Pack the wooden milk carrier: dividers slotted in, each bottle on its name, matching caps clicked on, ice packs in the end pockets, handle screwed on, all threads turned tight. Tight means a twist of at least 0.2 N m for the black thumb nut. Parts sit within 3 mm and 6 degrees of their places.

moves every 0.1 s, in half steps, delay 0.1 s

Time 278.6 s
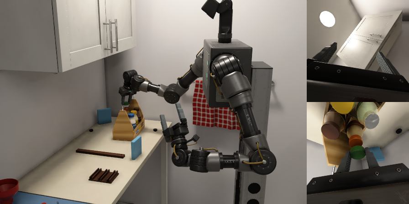C516 R451661795481594529416500446039e528634755 L515609596478423560447561559110e600648547

hold
hold
hold
hold
hold
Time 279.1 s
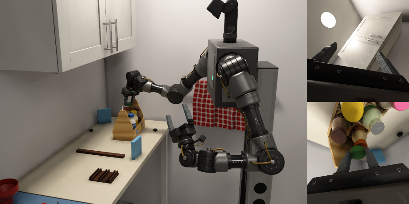C516 R454662794481594529416500445039e532634754 L519609595477423560447562558110e606648547

hold
hold
hold
hold
hold
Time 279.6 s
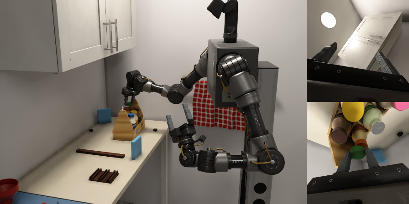C516 R455662794481594529416500445039e532634754 L520609595477423560447562558110e606648547

R493496487
R481494470500498500500
R464490443500494500500
R458490424500492500500
R472494431500492500500
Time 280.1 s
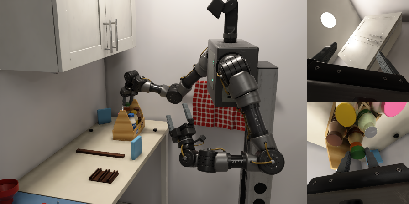C516 R451661789481594528417500444039e530633753 L520609595477423560447562558110e606648547

R493502452
R506504480
hold
R502500500
hold
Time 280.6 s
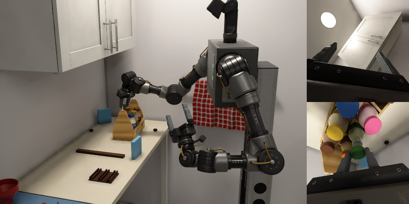C516 R448661778480594528419500441039e529633750 L520609595477423560447562558110e606648547

hold
R500508498
R500516498
R500526498
R498530499
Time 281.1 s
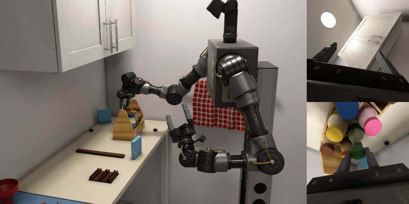C516 R448662778480594528419500441039e529634749 L519609595477423560447562558110e606648547

R500528498
R500522500
R500518502
R502524500
R500528500
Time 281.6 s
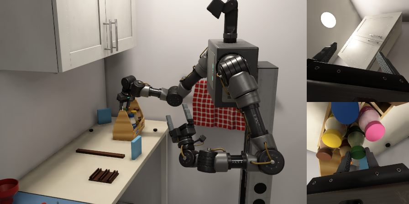C516 R448667778480594528419500441039e529635747 L520609595477423560447561558110e606648547

R498520500
R500516500
R501518498
R500520500
hold
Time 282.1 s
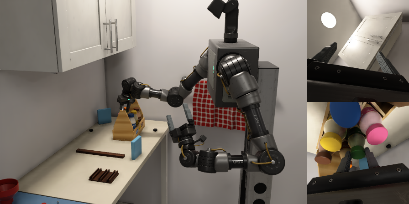C516 R448670778479594528419500441039e530636745 L520609595477423560447561558110e606648547

hold
hold
R500510500
R500498498
R500486500
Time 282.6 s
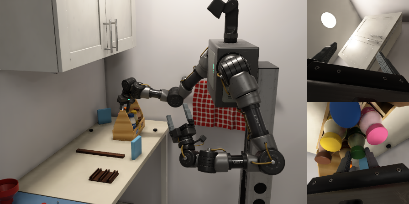C516 R448670778479594528419500441039e530636745 L520609595477423560447561558110e606648547

R500476500
R500474500
hold
hold
R500496500
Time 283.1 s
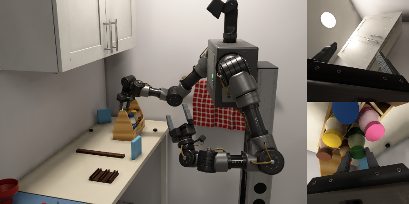C516 R447667778480594528419500441039e529635747 L519609595477423560447562558110e606648547

hold
R500502502
R502508501
R504512499
R502514500
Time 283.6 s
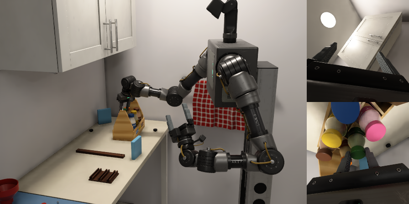C516 R448668778480594528419500441039e529635747 L519609595477423560447562558110e606648547

R500512502500500500510
R500506502
R502500500
hold
hold
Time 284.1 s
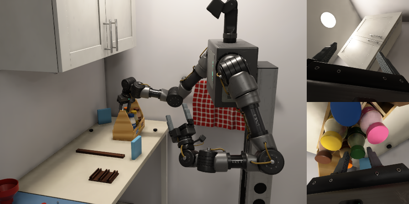C516 R448670778480594528419500441049e530636746 L519609595477423560447562558110e606648547

hold
R500494500
R500484502
R500466508
R500458516500500500540
R503468524500500500540
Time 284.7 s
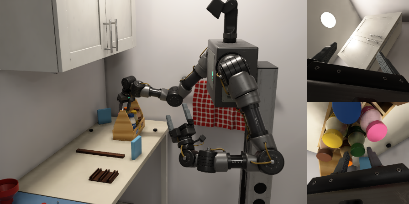C516 R448667779480594528419500441049e530635747 L519609595477423560447562558110e606648547

R504488526500500500540
R504500518500500500540
R502500508500500500539
R500500500
hold
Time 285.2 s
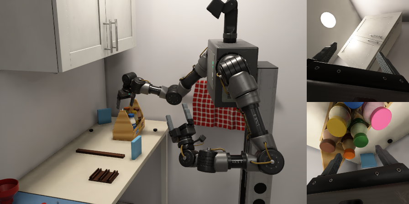C516 R448663783480594528419500441093e529634750 L519609595477423560447562558110e606648547

hold
hold
hold
B504500500
B514500500
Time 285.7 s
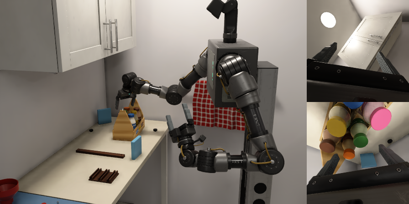C516 R448663783480594528419500441110e529634750 L519609595477423560447562558110e606648547

B529500500
B544500499
B554500499
B560500499
B562500499
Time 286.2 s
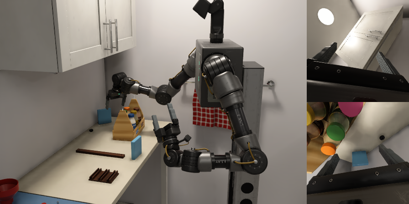C516 R429663784480594528419500441110e513634750 L500609596477423560447562558110e590648548

B558500499
B550500499
B537500500
B522500500
hold
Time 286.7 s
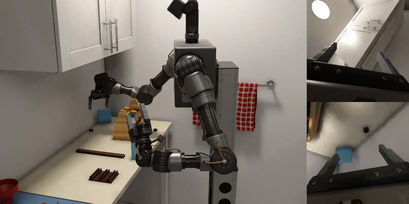C516 R403664785480594528419500441110e486634752 L474609598477424560447562558110e563648549

R510494500500500502500
hold
hold
hold
hold
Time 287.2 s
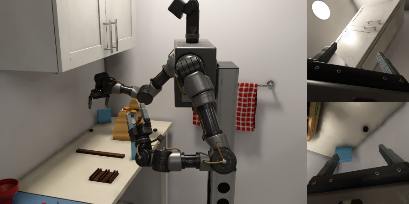C516 R404663786480594528419500441110e484634752 L475609598477423560447561558110e561648549

hold
hold
hold
hold
R499504513
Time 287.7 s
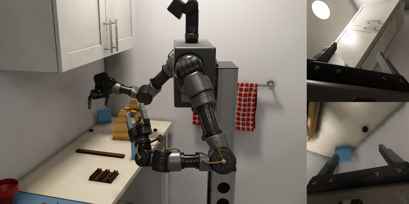C516 R404663785480594528419500441110e484634752 L475609598477423560447561558110e561648549

R503506530502502500500
R508508560502506501500
R511510584505508505500
R513512602505510505500
R513514608507512504500
